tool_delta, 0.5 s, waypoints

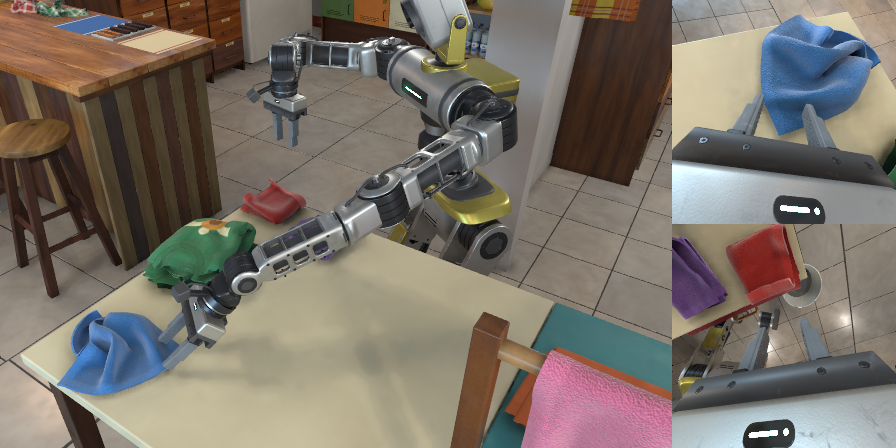R -124 647 1344, 0 100 0, -72 0 69, 45. L -306 793 753, -69 69 -22, -35 -5 93, 54. Base. Camera 1659, 0 56 83, 100 -1 0

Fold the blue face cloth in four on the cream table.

R500500500 L495500505500500500500 B500500500
